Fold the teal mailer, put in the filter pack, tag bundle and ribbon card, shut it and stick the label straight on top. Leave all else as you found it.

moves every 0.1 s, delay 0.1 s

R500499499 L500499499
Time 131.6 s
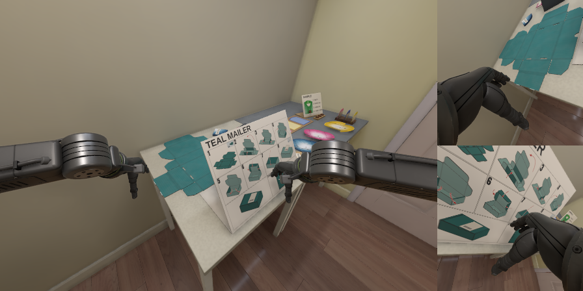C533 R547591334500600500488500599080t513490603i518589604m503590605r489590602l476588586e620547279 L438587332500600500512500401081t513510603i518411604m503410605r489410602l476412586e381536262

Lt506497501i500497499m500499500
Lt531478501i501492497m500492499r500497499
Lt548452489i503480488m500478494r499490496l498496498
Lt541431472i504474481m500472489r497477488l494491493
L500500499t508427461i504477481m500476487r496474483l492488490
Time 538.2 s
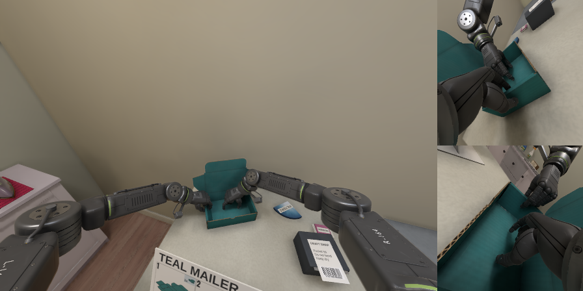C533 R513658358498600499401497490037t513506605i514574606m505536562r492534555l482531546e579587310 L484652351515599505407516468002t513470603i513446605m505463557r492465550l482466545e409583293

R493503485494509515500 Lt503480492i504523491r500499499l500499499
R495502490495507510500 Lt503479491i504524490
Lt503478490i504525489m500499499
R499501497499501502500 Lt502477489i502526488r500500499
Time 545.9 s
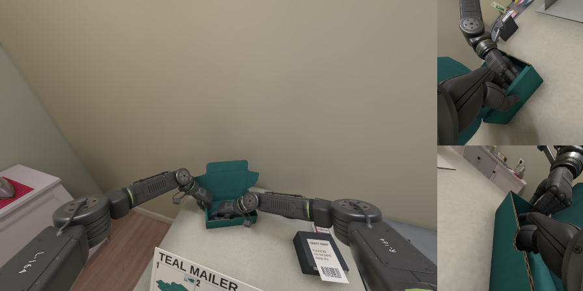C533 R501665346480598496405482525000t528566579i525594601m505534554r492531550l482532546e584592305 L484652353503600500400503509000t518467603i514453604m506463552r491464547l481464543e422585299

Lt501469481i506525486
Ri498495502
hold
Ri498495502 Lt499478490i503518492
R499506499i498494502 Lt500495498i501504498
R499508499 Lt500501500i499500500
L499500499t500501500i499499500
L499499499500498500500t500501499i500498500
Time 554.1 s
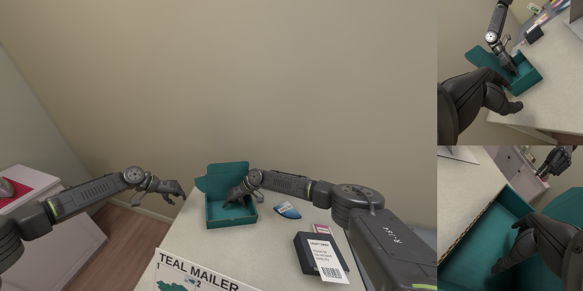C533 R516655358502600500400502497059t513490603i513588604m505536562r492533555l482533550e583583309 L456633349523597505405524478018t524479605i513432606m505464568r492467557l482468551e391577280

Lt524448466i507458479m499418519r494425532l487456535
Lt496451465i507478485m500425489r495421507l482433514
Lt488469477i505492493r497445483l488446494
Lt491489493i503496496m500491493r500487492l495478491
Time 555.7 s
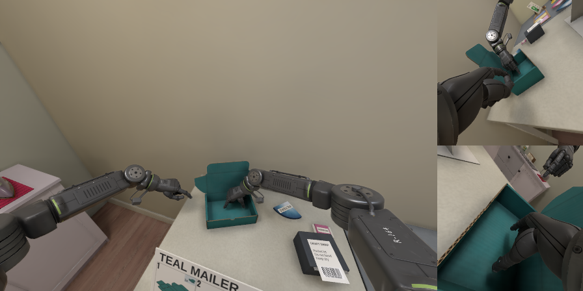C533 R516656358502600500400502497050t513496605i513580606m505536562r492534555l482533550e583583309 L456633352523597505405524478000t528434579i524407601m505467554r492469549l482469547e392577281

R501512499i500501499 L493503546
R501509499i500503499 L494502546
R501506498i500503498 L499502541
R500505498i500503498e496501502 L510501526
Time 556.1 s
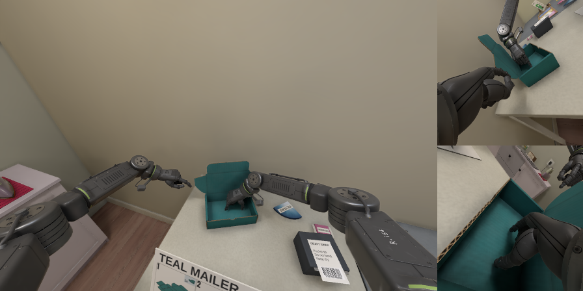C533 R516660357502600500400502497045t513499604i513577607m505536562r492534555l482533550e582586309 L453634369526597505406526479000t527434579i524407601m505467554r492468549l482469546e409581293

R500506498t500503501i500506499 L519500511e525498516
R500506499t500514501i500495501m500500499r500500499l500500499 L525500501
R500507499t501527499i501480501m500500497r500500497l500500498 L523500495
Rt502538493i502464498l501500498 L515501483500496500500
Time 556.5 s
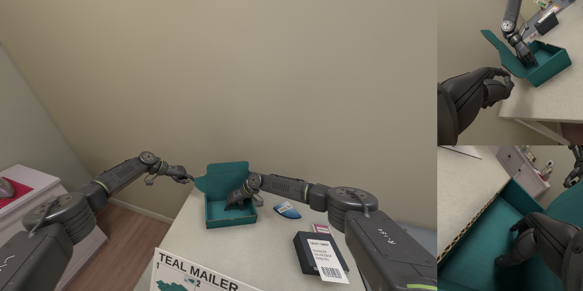C533 R516660358501600500400501497041t513503605i513578607m505536562r492534555l482533549e581585309 L459634373525597506406526479000t527434579i524407601m505467554r492468549l482469546e414580297

Rt502535493i502465497m500500497r500500498l501500498 L508500471500492501500
Rt499483500i500503498m500500499l501500500 L508498463499488504500
Rt498466503i500512496m500500502r500500502l500500502 L514496462498485506500i500501501
Ri500517495m500500504l500500502 L519494469497484507500e476470490
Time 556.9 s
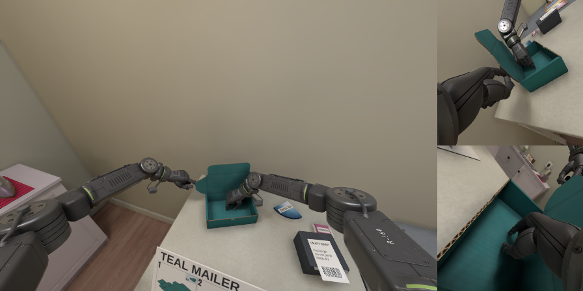C533 R516660358500600500400500497018t513521604i513568607m505536559r492534553l483533548e582586310 L463634364521597508408523469000t527434579i523407602m505467554r492468549l482469546e405579292

Ri501515496 L516495481497489505500i501500500
Rt500487500i500505500r500500501l500500501
R504507498t500486500i500498502 Li502498499
Rt499484499i500495502 Li503497499
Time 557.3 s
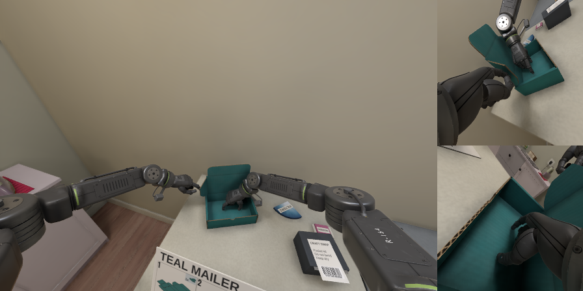C533 R515661358502600500400502497038t513509605i513583604m505536562r492534555l482533550e581586310 L467633358515599507411517457000t527434579i523410603m505467554r492468549l482469546e399571289

Rt499483498i500496501 L502499499500500500500
Rt499490498i500494501 Li503497499
Ri501492502
Rt500499500i501490502 Li502496498
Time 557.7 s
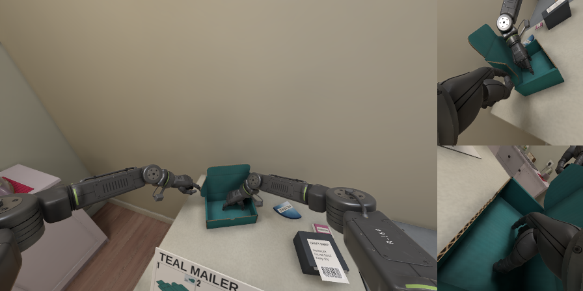C533 R515661358500600500400500497055t512493603i512585604m505536562r492534555l482533550e581586310 L466633358515599507411517457000t527434579i524409603m505467554r492468549l482469546e398571289

R500499499500500500500t500501500i501489502 Li502496498
Rt500503501i501488502
Rt500504501i501488502
R501501499t500506501i500491501 Li501497499
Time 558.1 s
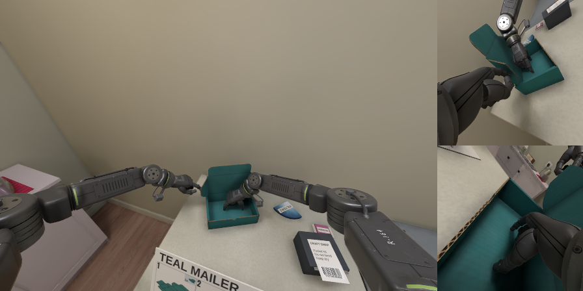C533 R515660358499600500400499497050t512494604i513578605m505536562r492534555l482533550e582586309 L467633357515599507411517457000t527434579i525407601m505467554r492468549l482469546e398571288

hold
Rt500503500i500497500
Rt500502500i501500500 Li500499500
Ri500503500 Li500500501
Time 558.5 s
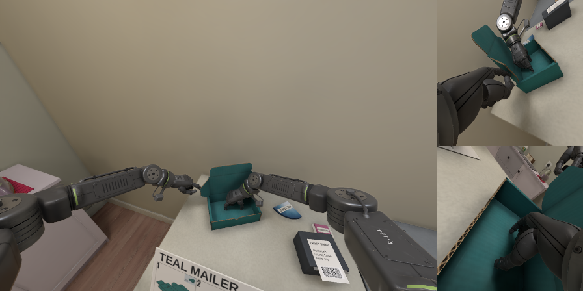C533 R515660358499600500400499497041t512499604i513571606m505536562r492534555l482533550e581586309 L466633357515599507411517457000t527434579i525406601m505467554r492468549l482469546e398571289

Ri500504500
Ri499505500 Li500501500
Ri499506499 Li500504501
Ri499506499 Li500500499
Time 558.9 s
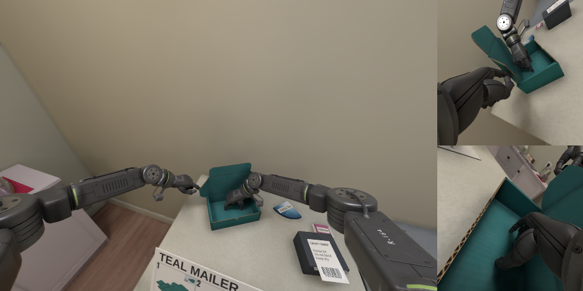C533 R515660358499600500400499497042t512500604i513574606m505536562r492534555l482533550e581586309 L466633357515599507411517457000t527434579i524408603m505467554r492468549l482469546e398571288

Ri500505499 L500500499i501499499
Ri500504500
Rt501500500i500503500 Li501497498
hold
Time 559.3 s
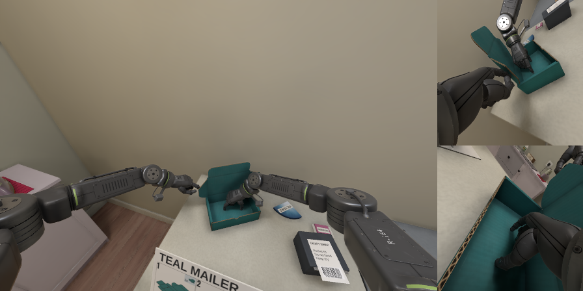C533 R515660358500600500400500497045t512500604i513579605m505536562r492534555l482533550e581586309 L466633357515599507411517457000t527434579i524409602m505467554r492468549l482469546e398571288

hold
Rl500499496 Li501497499
hold
hold
hold
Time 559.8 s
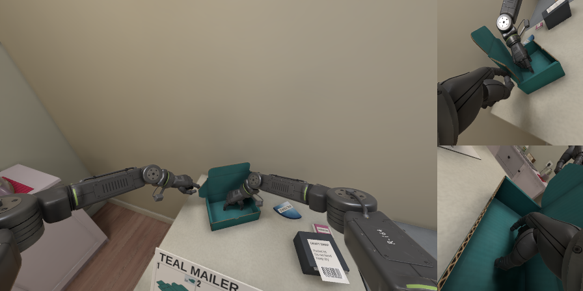C533 R515661358500600500400500497045t513500604i513579605m505536562r492534555l482532546e581586309 L466633357515599507411517457000t527434579i524407601m505467554r492468549l482469546e398571288

Li501499500
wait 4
R500506499
R500510499 L501500498500499501500
R501511498 L505499490499492502500
L511498482498486503500i501499500
L519496480497481505500
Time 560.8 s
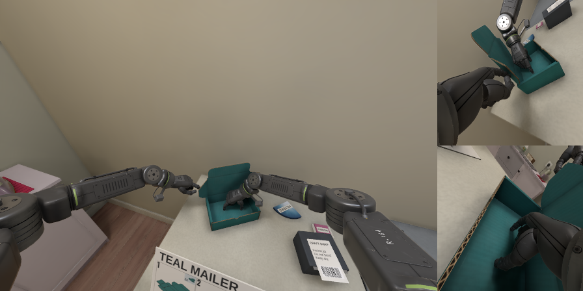C533 R515661359499600500400499497045t513499604i513579605m505536562r492534555l482532546e581587310 L467633357514599508412516455000t527434579i524408602m505467554r492468549l482469546e398570289

L524494483495480506500
L528492489495479506500e525465518
L531491495496478505500
L532493502498477503500i503498499
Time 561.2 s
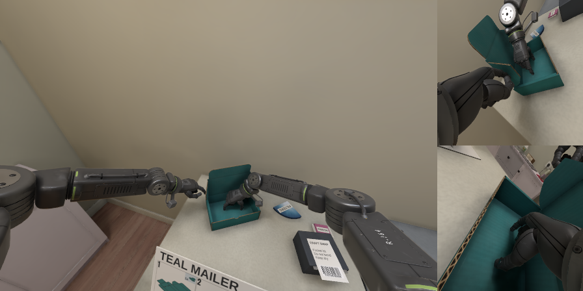C533 R515661359499600500400499497046t512499604i513579605m505536562r492534555l482532546e581587310 L473632352506600505424508435000t527434579i523410603m505467554r492468549l482469546e402555294

L531495510499477501500
L527497519500476500500i503497498
L522499524501477499500
L514500520501484499500i502494498
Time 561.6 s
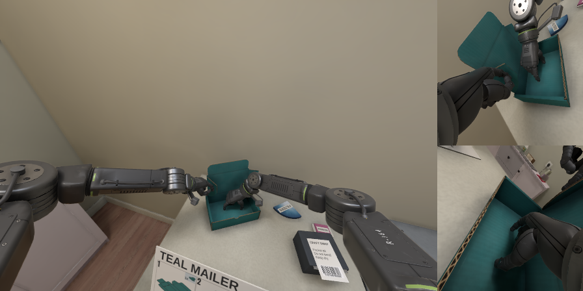C533 R515660359499600500400499497046t512499604i513579605m505536562r492534555l482532546e581587310 L483630354502600504444504417000t527434579i524412603m505467554r492468549l482469546e409557298

Li501494498
L502500504500497500500i500494498
Li499494498
hold
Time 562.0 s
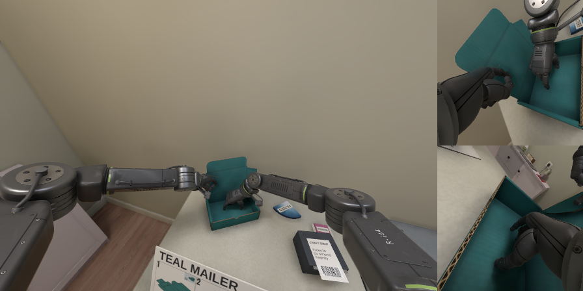C533 R515660359499600500400499497045t512499604i513579605m505536562r492534555l482532546e580587310 L486630358503600505456505410000t527434579i526409602m505467554r492468549l482469546e413560301

L499500500500501500500i499496498
L495500492500507500500i499496498
L489500484500513500500i499497498e482493492
L483501479500517500500i498499499e477488487
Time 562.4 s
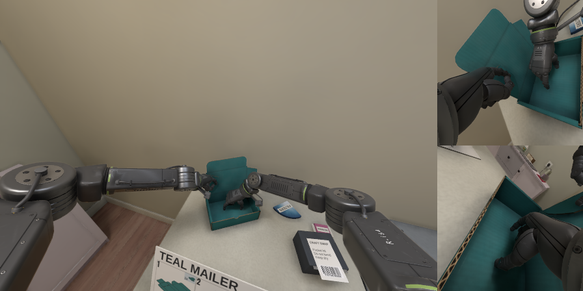C533 R515660359499600500400499497045t512500604i513579605m505536562r492534555l482532546e580587310 L486630358502600505455505411000t527434579i525405601m505467554r492468549l482469546e413560301

L478501480500519500500i498499500
L475503484500520500500i499498499
L472503490500520500500i500499500
L469503497501519498500i500502501e484487488
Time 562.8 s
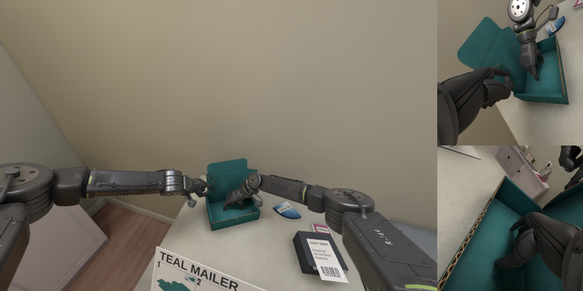C533 R515661359499600500400499497045t512500604i513579605m505536562r492534555l482532546e580587310 L480630351503600505437506422000t527434579i524404600m505467554r492468549l482469546e405557296

L469502502502518497500i500504502e484496488
L478501504502512497500e485502489
Le493503495
L497501501
